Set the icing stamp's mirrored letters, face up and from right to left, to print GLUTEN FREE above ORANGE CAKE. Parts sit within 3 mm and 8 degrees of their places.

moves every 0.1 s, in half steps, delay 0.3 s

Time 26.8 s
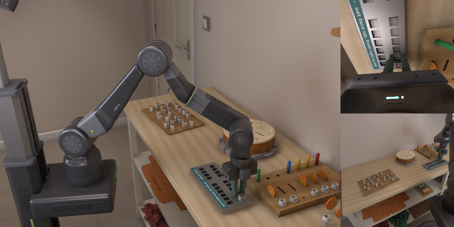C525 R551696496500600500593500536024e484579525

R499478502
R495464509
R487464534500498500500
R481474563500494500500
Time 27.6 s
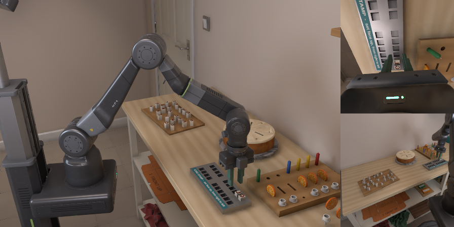C525 R548688509500600500592500540027e478573532

R465490622500468500500
R465492622502468501500
R467494621502468501500
R467494621500468500500
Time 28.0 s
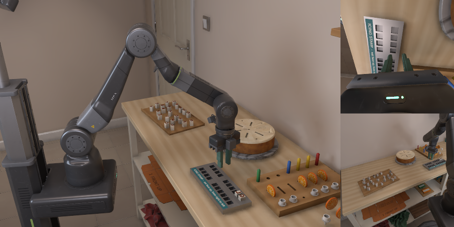C525 R541686535500600500581500558027e471567544

R465494622500468500500
R467496621502468501500
R467496621502470501500
R467496621503470500500
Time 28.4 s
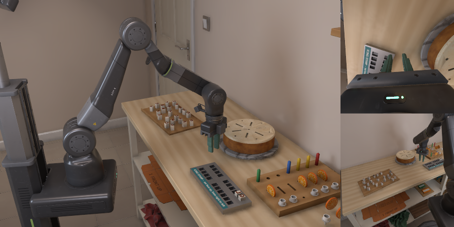C525 R534685561500600499565501576027e465565556

R467498621501468498500
R467498621500468500500
R467498621502468501500
R465500619502468501500
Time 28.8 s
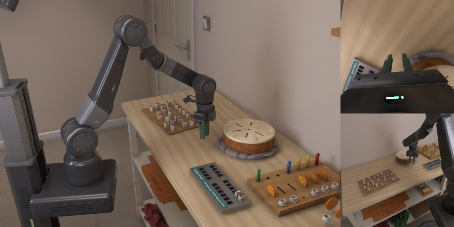C525 R528684588500600500546500589027e460565568

R465500619503468500500
R467500621503468500500
R466498618500468500500
R466500618500470500500
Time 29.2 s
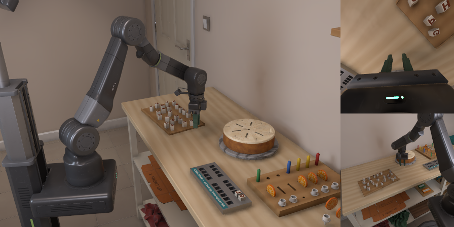C525 R521685614500600500523500597027e457568580

R467500621503470500500
R467500621503468500500
R465502619500468500500
R466502618500468500500
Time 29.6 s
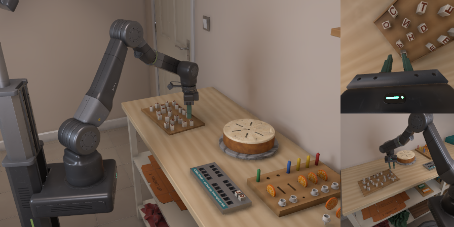C525 R514685640500600500500500600027e454574593

R466502618502468501500
R466504618503468500500
R467506621503470500500
R466506618500472500500
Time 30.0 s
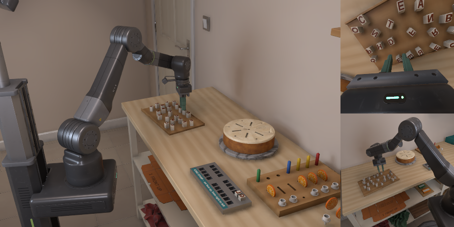C525 R507686666500600499476501597027e451583607

R469508605500480500500
R474508590503486500500
R482508565
R487510544
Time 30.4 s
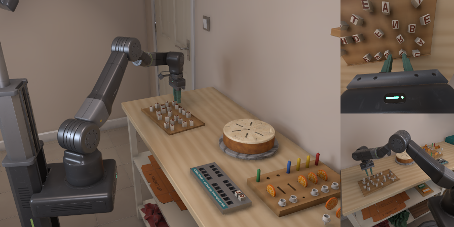C525 R501687692500600499457501590027e449599621

R493506520500500500500
hold
hold
hold
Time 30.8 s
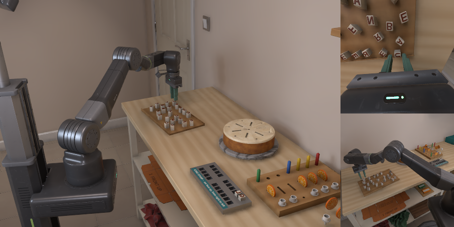C525 R498690703500600500455500589027e448609628

hold
hold
R500498494
hold
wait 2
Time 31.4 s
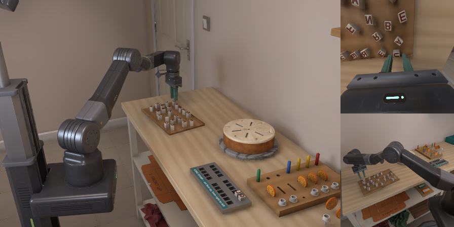C525 R498690702500600500455500589027e448609627

R497512497
R498524496
R498526496
R500520497500500500486
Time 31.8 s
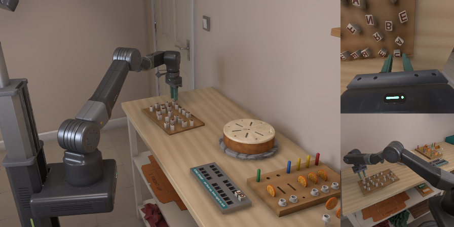C525 R498690702500600500455500589027e448609627

R498510499
R498504499
hold
hold
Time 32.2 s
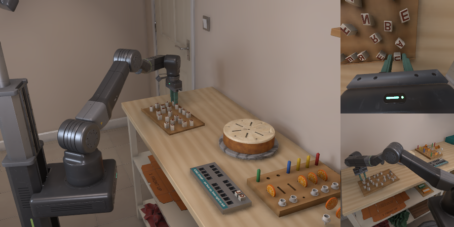C525 R498695702500600499455500589027e448610628

hold
R498498499500500500493
hold
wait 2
R498474496
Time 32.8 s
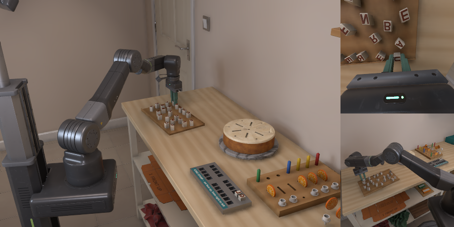C525 R498695702500600499455500589019e448611628

R500454494
R503448484
R507460467500502500500
R516468435500506500500
R523476401500512500500
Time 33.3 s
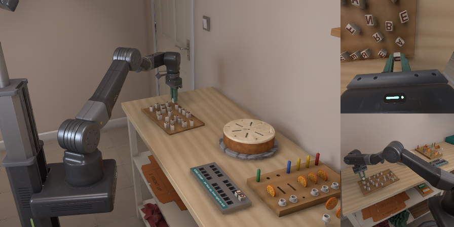C525 R498689701500600500455500589019e448607626

R528482383500522500500
R530486377500530500500
R532488375500532500500
R530490374500532500500
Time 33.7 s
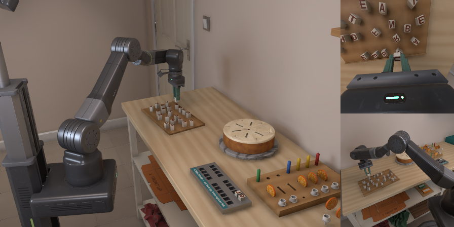C525 R503683682500600500463500593019e449591615

R531492372498532499500
R531492372498534499500
R530492374500534500500
R530494374499532502500
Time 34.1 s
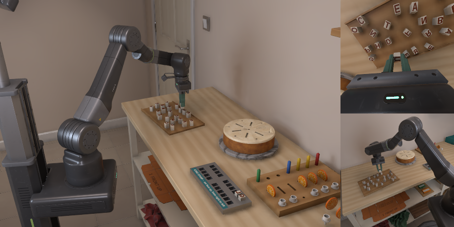C525 R511682652500600500490500599019e451577600

R530496374499532502500
R532496375500534500500
R531496372498534499500
R531496372498534499500
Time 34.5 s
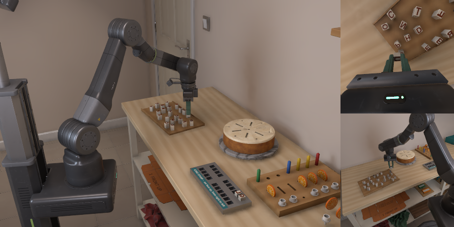C525 R517681629499600501511499599019e454569586

R532498375500532500500
R532498375500532500500
R530498374497532500500
R530498374498534499500
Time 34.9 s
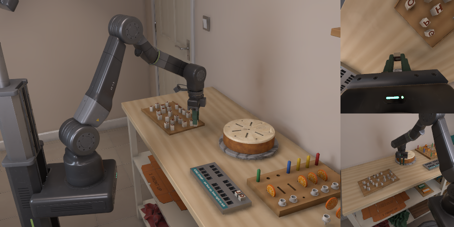C525 R524681602500600501536499593019e457565573

R532500375500534500500
R531502372500534500500
R531502372497532500500
R530502374497532500500
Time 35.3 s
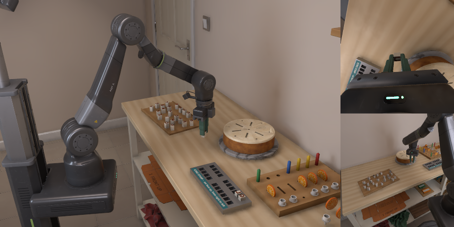C525 R530681575500600501558499582019e460563561

R530502377500532500500
R532504375500534500500
R532506375498534499500
R530508377498532499500
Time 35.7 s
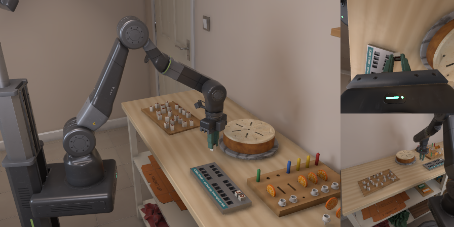C525 R537682548499600501576500565019e466564550

R530508377498530499500
R529510381499528502500
R525512396499520502500
R520514415498512499500
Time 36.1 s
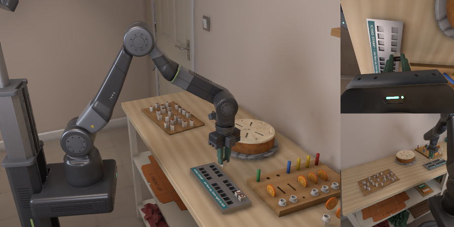C525 R544683521500600501589500545019e473568537

R514516443
R507516470
R502510488500500500500
hold
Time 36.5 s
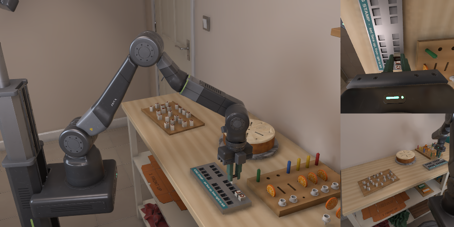C525 R549687503499600501593500536019e479573528

hold
hold
hold
hold
R499498504
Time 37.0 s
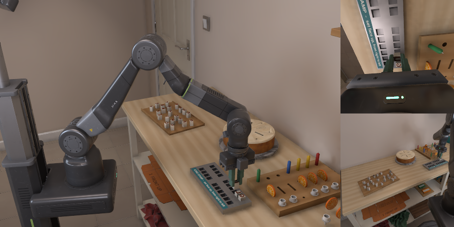C525 R549688501499600501593500536019e480574527

hold
R497498503
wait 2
R499500502
R499504502
R499508502
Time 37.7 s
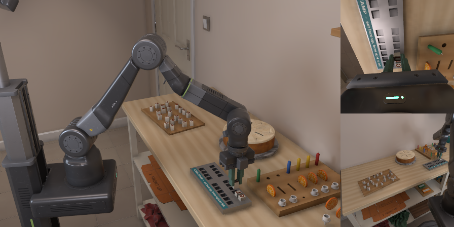C525 R549688502499600501593500536019e480574528

R497510500
R497510500
R497510500
R499510502
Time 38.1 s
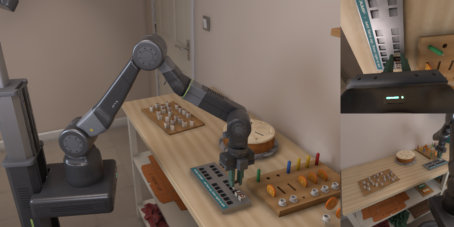C525 R549690502499600501593500536019e480575528

R499510502
R499510502
R497510500
R497510500
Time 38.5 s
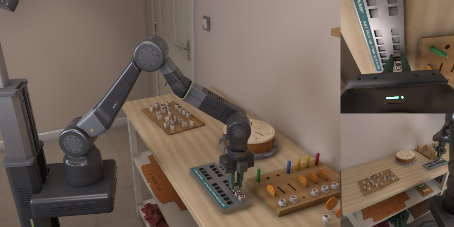C525 R549692502499600501593500536019e482576527

R499510502
R499510502
R499506502
R497502500
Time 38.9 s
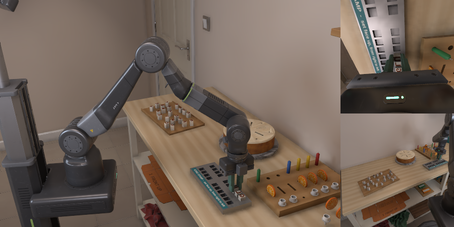C525 R549695502499600501593500536019e483577527

hold
hold
R499498502500500500510
R499498502500500500508
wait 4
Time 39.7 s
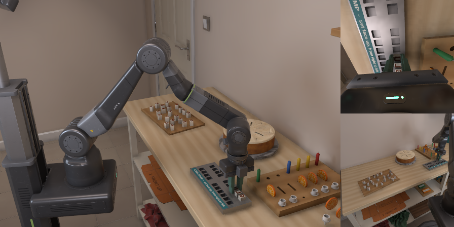C525 R549696502499600501593500536019e483578527

hold
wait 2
R497486500
R497468503
R490460521498498499500
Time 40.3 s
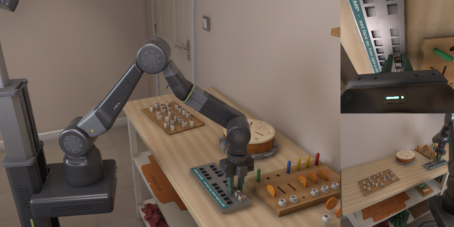C525 R549696502499600501593500536027e483578527

R477466549500492500500
R464474580500478500500
R457480605500460500500
R452484619500446500500
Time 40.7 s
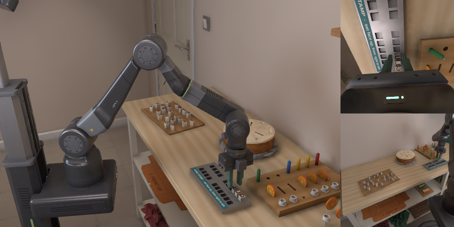C525 R547689506500600501593500538027e479573530

R450486622500440500500
R449488619500438500500
R449492619501438498500
R449494619503440500500
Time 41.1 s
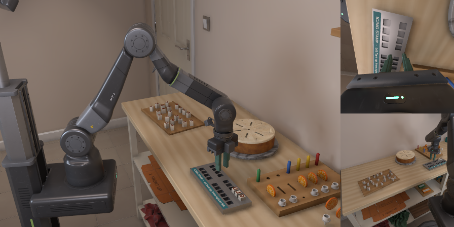C525 R538686530500600500573500568027e469566542

R449494619502440501500
R449496619500438500500
R448496621500438500500
R448498621502440501500
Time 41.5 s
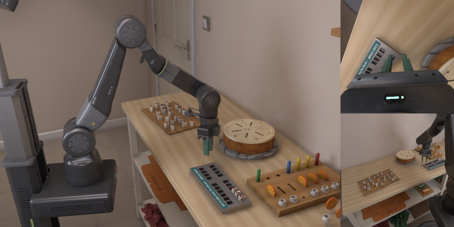C525 R527684556500600500536500593027e461562553

R449498619502440501500
R451500618503438500500
R449500619503438500500
R449500619500440500500
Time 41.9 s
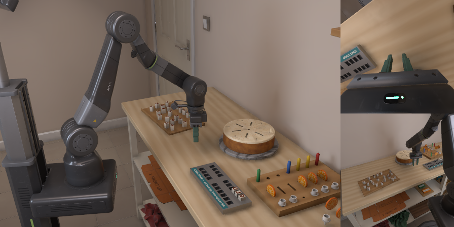C525 R517684582500600500490500600027e454560564

R449502619500440500500
R452502619503438500500
R451504618502438501500
R451504618500440500500
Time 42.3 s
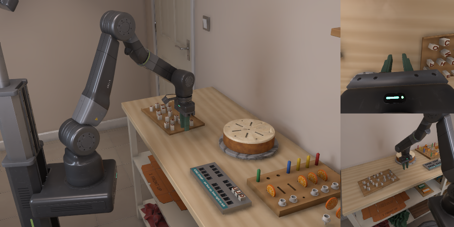C525 R507685608500600499447501585027e448562576

R451506618500440500500
R453508612502446501500
R458510600502458501500
R467512577503476500500
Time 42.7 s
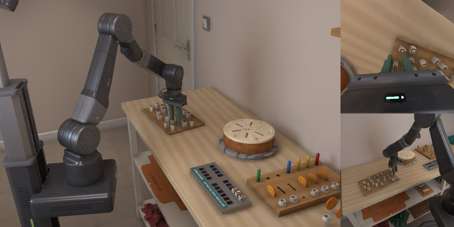C525 R496686634500600499415501553027e444566588

R476512553503488500500
R486508530
R495504512
R499500502
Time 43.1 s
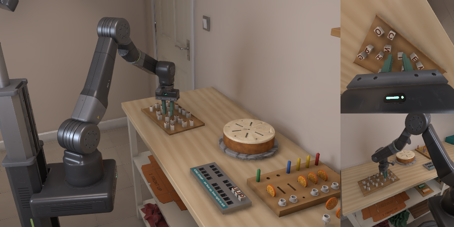C525 R489689652500600500406500533027e441571598

hold
hold
hold
R500498497
R501498493
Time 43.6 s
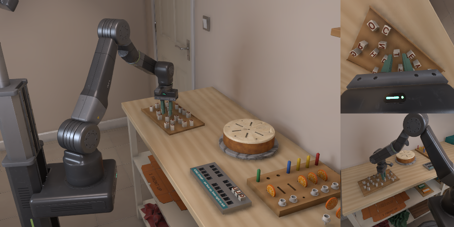C525 R489689654500600500406500533027e441572599

hold
hold
hold
R498512499
R498526499
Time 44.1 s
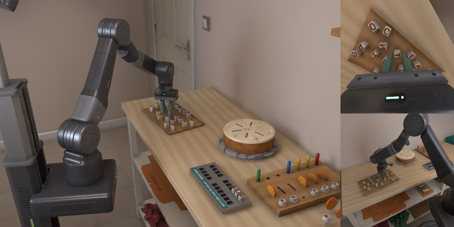C525 R489689653500600500406500533027e441572599

R498528499
R498522499500500500486
R498512499
R498504499
hold
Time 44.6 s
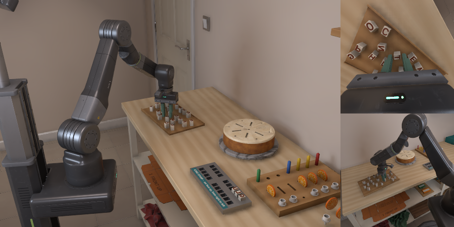C525 R489694653500600500406500533027e443574601

hold
hold
R500500497500500500493
hold
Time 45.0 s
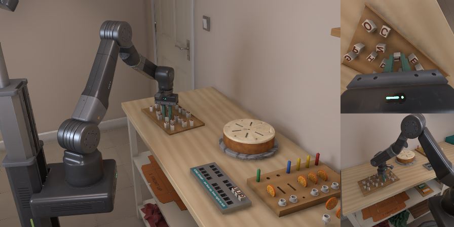C525 R489695653500600500406500533019e443575602

hold
R498478499
R500456497
R503448487
R510456472500504500500
R522466443500514500500
R532476415500526500500
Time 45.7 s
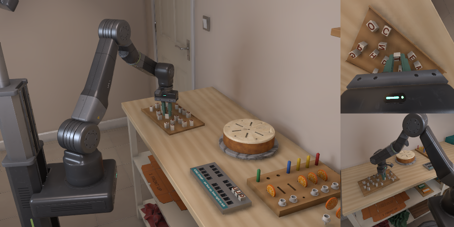C525 R489688652500600500406500533019e441571598

R542482394500542500500
R545486387500556500500
R545488384498560499500
R545490384498560499500
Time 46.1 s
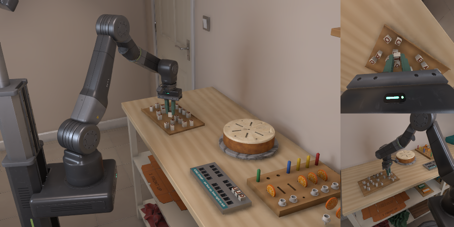C525 R496683636500600500414500550019e443565588

R545492384500560500500
R547494382500562500500
R547494382497562500500
R547496382497560500500
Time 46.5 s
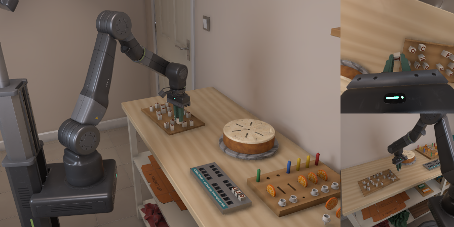C525 R505681612500600501444499583019e446561575

R545498384500560500500
R545498384500560500500
R545498384498560499500
R547498382498560499500
